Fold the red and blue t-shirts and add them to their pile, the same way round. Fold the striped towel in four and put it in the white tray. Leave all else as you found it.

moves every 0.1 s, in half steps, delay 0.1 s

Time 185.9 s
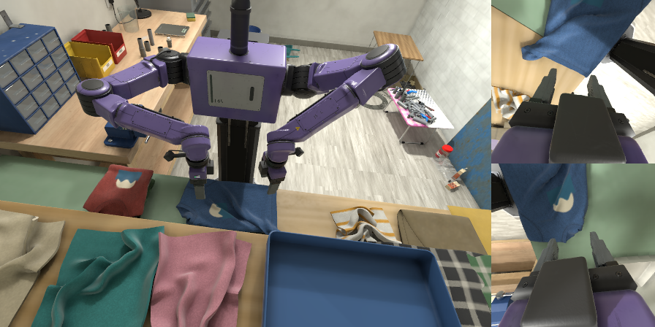C549 R474680373501600494503493400064e397619411 L532682380497600504477495597062e598581407

R459494535508532500500 L468484483494524497500
R470498527507524499500 L475488488496518498503
R482500516506514500500 L486494494497512500500
hold
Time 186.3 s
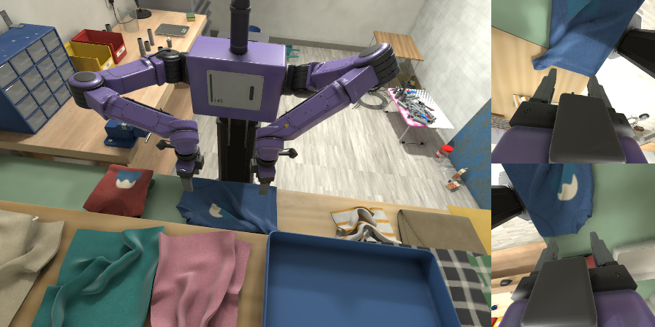C549 R466679379500600499483499402064e391617417 L526679377500600501492499600065e592580404

R499500501501502501500 L499500499
hold
hold
hold
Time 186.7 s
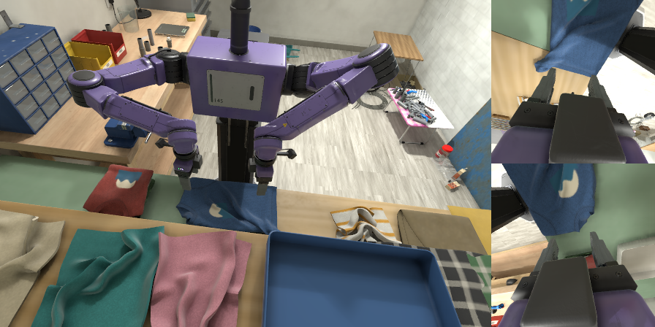C549 R465679380500600500480500402064e390617417 L525679377500600500495500600065e592580404

hold
hold
R493522507500496500500 L511522509
R482548513500492500500 L523548519500502500500e510518493
R472578523500486500500 L537580531e515528487
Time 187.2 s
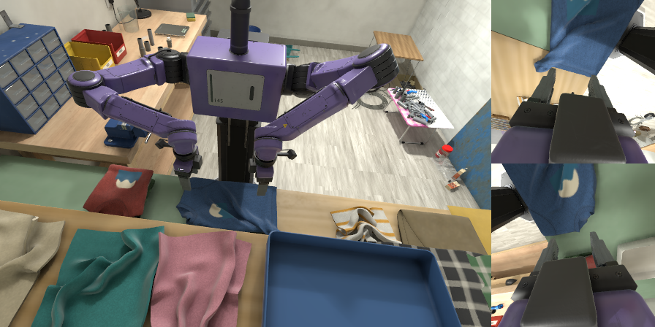C549 R465681381500600500481500402064e390617417 L526681377500600500495500600065e592580404

R469596528500482500503 L544598539499504499500e515536481
R467604530500480500500 L546604542499504499500
R470604527499480499500 L545604540500506500500
R473598524499480499500e483550526 L539596534
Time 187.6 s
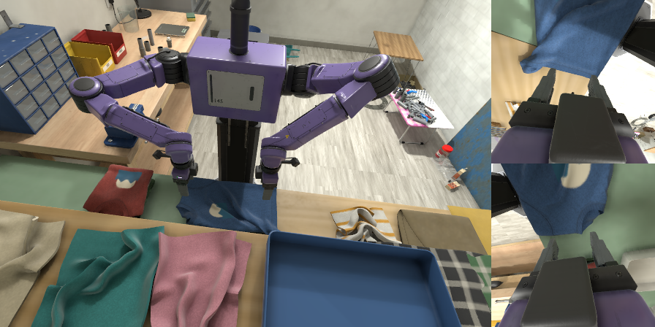C549 R459697385500600500491500400064e386625421 L533697384500600500497500600065e594586401

R478590520500484500500e489548521 L535590530500504500500
R484582518499490501500e497544514 L530582527
R487576515 L526576522
R490566512 L522566518
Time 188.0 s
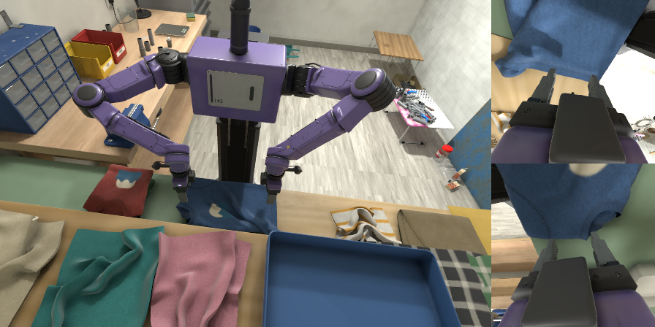C549 R456713388500600500500500400067e384634425 L539713389500600500499500600065e593593396

R491556508 L516556515
R494542505500498500500 L511542509
R497530503 L508530506e500526492
R499518501
